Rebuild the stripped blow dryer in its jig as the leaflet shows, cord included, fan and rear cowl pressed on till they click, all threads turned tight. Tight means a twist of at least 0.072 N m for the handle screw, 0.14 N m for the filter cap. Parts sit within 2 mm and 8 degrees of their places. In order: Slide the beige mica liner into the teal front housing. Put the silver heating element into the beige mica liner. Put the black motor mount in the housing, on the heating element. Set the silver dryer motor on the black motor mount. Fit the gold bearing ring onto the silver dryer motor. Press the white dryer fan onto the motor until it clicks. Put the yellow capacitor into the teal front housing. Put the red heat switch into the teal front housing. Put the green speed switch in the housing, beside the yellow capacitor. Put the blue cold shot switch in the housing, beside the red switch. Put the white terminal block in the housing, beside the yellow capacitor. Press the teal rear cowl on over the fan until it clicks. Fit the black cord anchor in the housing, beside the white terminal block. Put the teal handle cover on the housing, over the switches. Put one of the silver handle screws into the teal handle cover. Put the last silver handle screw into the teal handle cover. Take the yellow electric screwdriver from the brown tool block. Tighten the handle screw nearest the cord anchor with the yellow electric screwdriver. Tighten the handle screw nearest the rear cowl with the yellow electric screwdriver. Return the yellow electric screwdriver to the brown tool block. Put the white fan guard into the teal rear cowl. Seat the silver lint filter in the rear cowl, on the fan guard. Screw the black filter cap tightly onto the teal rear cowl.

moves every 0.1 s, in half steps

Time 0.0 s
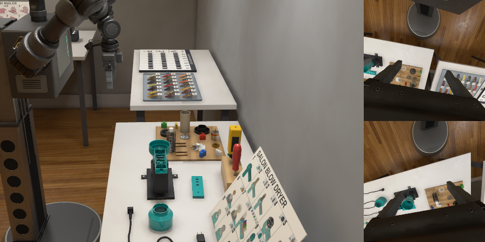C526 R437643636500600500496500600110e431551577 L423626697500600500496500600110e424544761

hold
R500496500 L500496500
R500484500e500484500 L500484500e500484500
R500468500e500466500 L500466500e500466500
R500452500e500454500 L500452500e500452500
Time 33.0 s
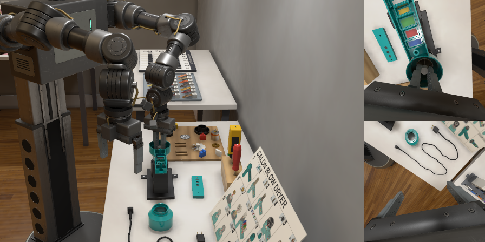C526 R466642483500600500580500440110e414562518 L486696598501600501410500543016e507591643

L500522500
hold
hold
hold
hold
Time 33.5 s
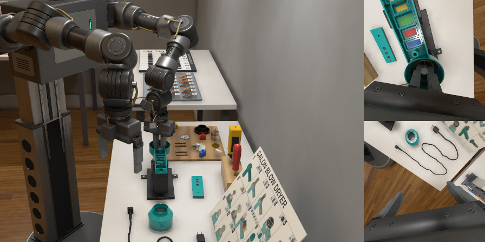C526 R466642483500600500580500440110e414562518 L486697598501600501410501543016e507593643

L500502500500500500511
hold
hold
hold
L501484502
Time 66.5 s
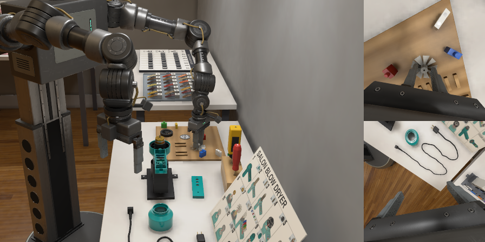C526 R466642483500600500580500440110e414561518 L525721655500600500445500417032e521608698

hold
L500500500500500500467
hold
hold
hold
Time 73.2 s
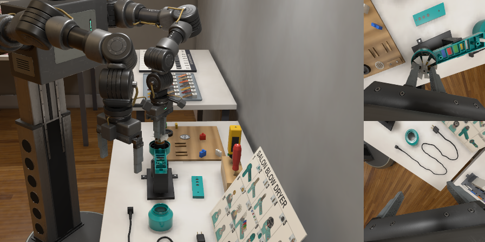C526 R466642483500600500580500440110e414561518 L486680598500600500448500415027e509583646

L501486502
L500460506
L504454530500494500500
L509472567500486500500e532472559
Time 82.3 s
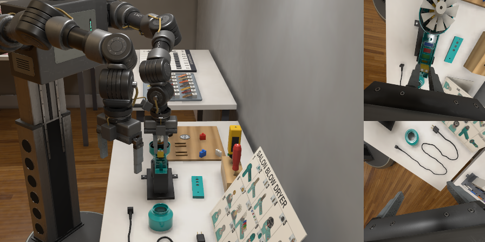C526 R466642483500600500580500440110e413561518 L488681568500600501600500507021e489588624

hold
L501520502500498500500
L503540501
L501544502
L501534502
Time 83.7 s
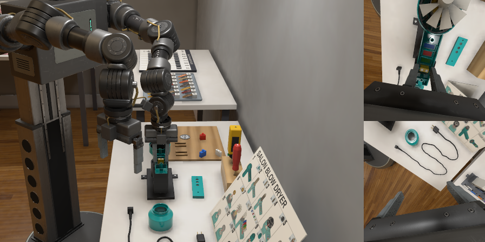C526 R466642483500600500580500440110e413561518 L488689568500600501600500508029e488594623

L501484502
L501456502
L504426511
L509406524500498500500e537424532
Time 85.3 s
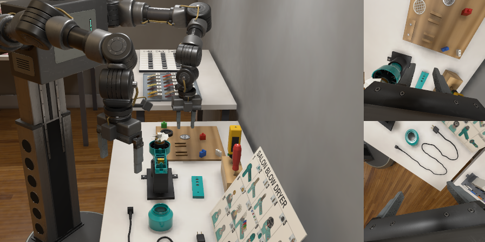C526 R466642483500600500580500440110e413561518 L511685625499600500599501517044e521586675

L543540602500496500500e517516594
L541540604502494499500
L541540604
L539540603500496500500
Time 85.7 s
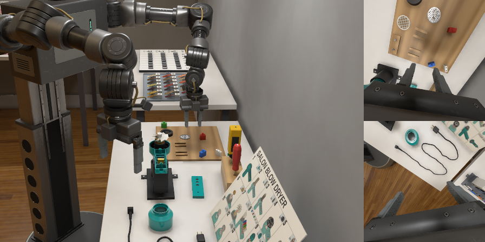C526 R466642483500600500580500440110e414561518 L519693645500600500598500519044e524590694

L541540604500496500500
L541540604500494500500e493516587
L541540604e489512582
L541540602499496498500
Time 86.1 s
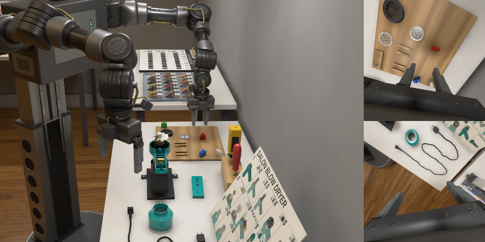C526 R466642483500600500580500440110e414562518 L527701666499600500597501522044e523593712

L535542585499496498500e482530574
L522548556e486540543
L509542524
L502526506
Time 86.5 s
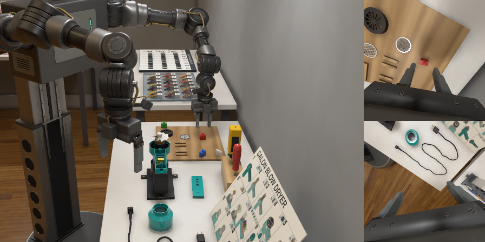C526 R466642483500600500580500440110e414561518 L531709676500600500597500524044e520599721

L499510498
L499502498
L500502500
hold
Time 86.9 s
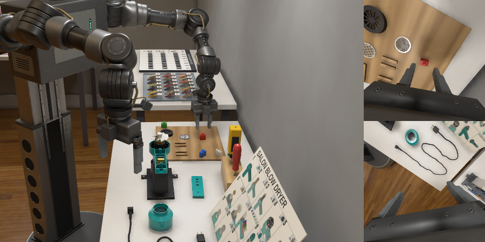C526 R466642483500600500580500440110e414561518 L531710676500600500597500524044e520600721

hold
hold
hold
L498518501500498500496
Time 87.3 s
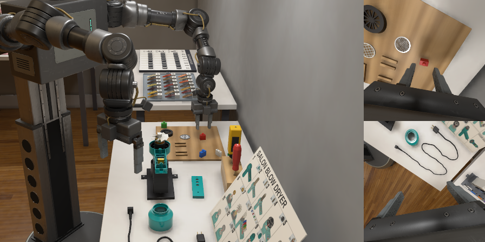C526 R466642483500600500580500440110e414561518 L531710676500600500597500524044e520600721

L498536501
L498548501500500500496
L499542498500500500496
L497528499
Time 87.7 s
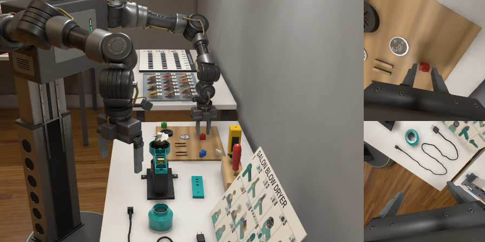C526 R466642483500600500580500440110e413561518 L531719676500600500597500525036e520605718

L498514501
L500502500
hold
L500500500500500500496
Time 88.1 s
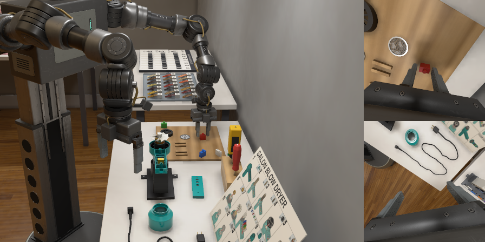C526 R466642483500600500580500440110e414561518 L531720676500600500597500525032e519607718

hold
L500500500500500500496
hold
L500498500500500500496
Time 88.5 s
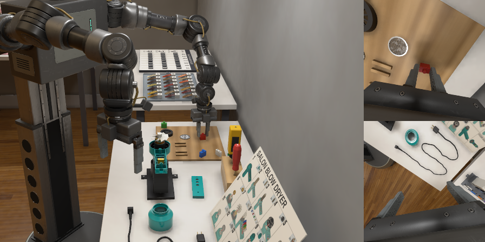C526 R466642483500600500580500440110e414561518 L531720676500600500597500525025e519607718

hold
L500500500500500500496
hold
L500500500500500500496
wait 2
L497470497
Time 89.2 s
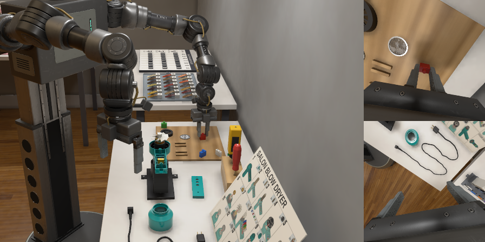C526 R466642483500600500580500440110e414561518 L531720675500600500597500525025e519607718

L493438487
L483416464500502500500e511448494
L472416438500504500500
L461426414
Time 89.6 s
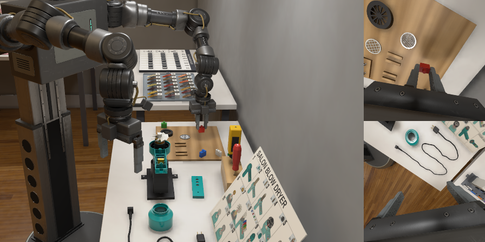C526 R466642483500600500580500440110e414561518 L528706669500600500597500524025e521598717

L456442401501504502500
L454450395501506502500
L454452395501506502500e509476401
L452450396500506500500
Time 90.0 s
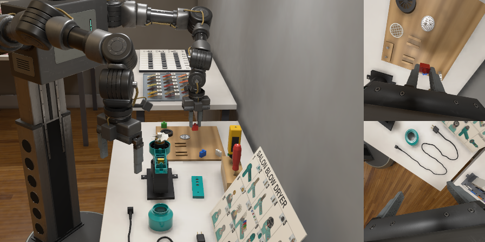C526 R466642483500600500580500440110e413561518 L519695649500600500598500521025e523594701

L452450396500506500500
L452450394500506500500
L454452395
Re500500500 L454452395500504500500e482470396
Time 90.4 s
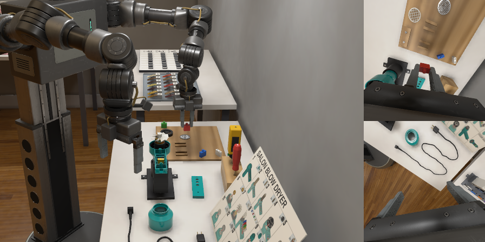C526 R466642483500600500580500440110e414561518 L510685629500600500599500517025e523589682

L454450395500506500500e476464396
L453450398500506500500e467456395
L452450396500504500500e462448399
L452450394498504501500e454454400
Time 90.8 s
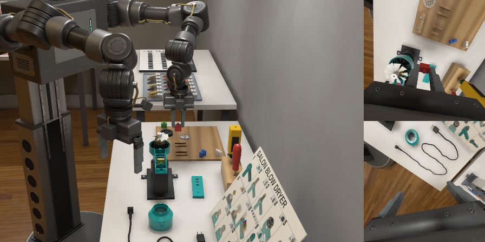C526 R466642483500600500580500440110e414561518 L501676609500600500599500514025e517581661

L454450393500506500500
L454456395500506500500
L454466395500506500500e434474405
L458504405e437500414
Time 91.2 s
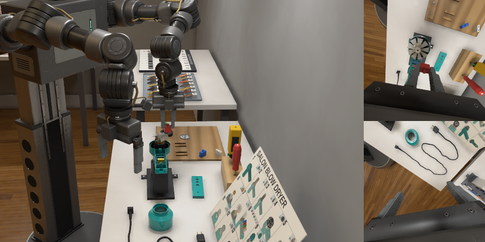C526 R466642483500600500580500440110e413561518 L492667588499600501599501510025e506575642

L465544419497504499500e443532425
L477570453e464550451
L493568479e481546475
L501548497500500500500e497532491
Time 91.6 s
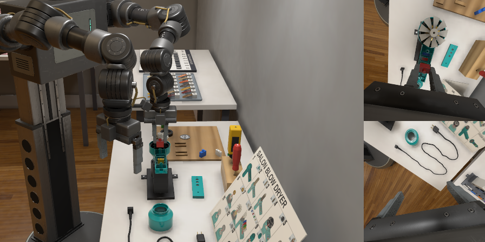C526 R466642483500600500580500440110e413561518 L487677576500600500600500508025e497582631

L501524502
L501508502
hold
hold
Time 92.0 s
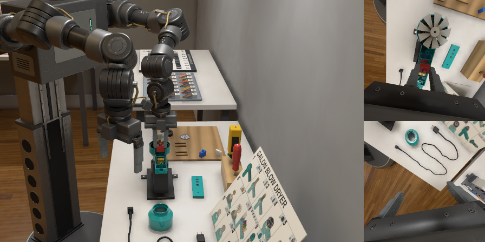C526 R466642483500600500580500440110e414561518 L487681577500600500600500508025e497584631

hold
L501500502
hold
hold
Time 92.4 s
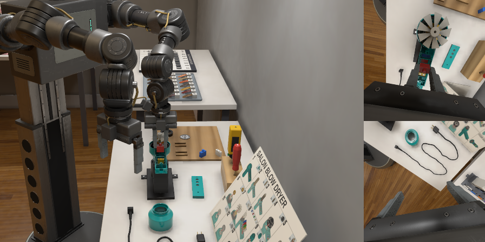C526 R466642483500600500580500440110e414561518 L487681577500600500600500508025e497584631

hold
L501522502
L501544504
L501546504
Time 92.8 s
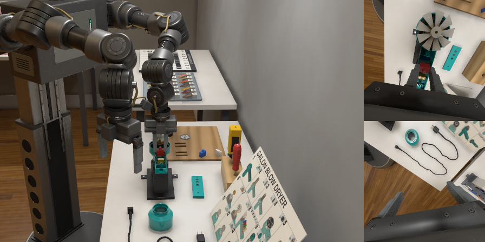C526 R466642483500600500580500440110e414561518 L487686577500600501600500508025e496587630

L500532500
L499518498
L498512501
hold
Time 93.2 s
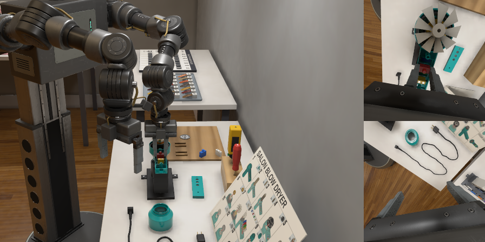C526 R466642483500600500580500440110e414561518 L487689577500600501600500508025e496591630

hold
L501500502500500500510
L501500502500500500508
hold
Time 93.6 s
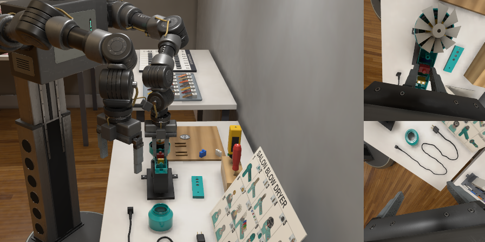C526 R466642483500600500580500440110e414561518 L487689577500600500600500508033e496591630

hold
L500496500
L500472500
L499444503
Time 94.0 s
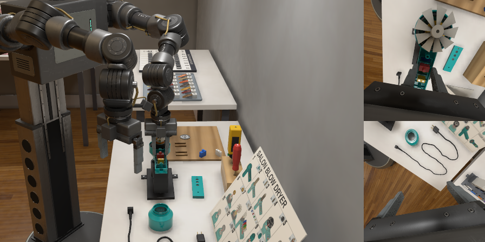C526 R466642483500600500580500440110e414561518 L487686577500600500600500508033e496590630

L499420520
L500412540500500500513e534432541
L500436572e547444562
L499472598e554468574
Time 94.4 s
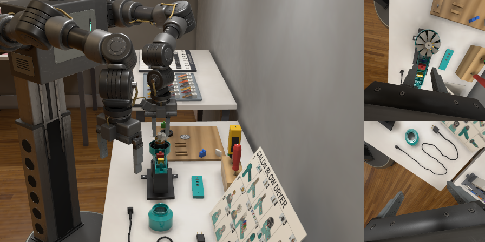C526 R466642483500600500580500440110e414561518 L487673587500600500600500508041e502578638

L498506613
L499522615501502502500
L499532615
L497534611
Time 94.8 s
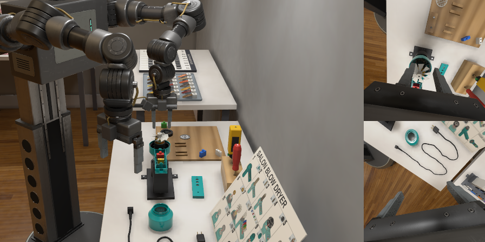C526 R466642483500600500580500440110e414561518 L487677609500600500600500507046e513579654

L497534611
L497532611e533520580
L500532613e526518578
L498532613500502500500
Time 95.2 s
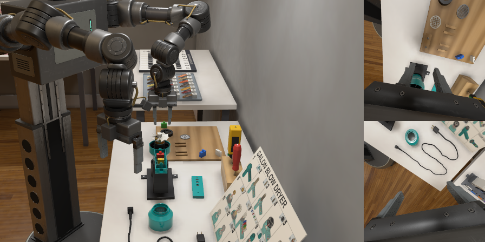C526 R466642483500600500580500440110e414562518 L487683631500600500600500507046e520584670

L497532611
L500532613
L499534611
L497532611
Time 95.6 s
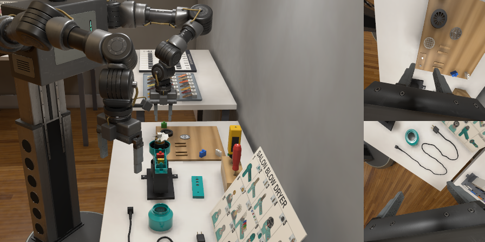C526 R466642483500600500580500440110e414562518 L486690653500600500600500506046e523590689

L497532611e500528608
L497532611e492526615
L497532611500502500500e481534632
L497534611e469542645
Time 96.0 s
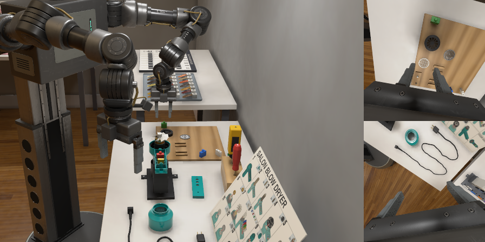C526 R466642483500600500580500440110e414561518 L486696674500600500600500506046e522596712

L500532613e456532650
L500532613
L499532611
L496534603
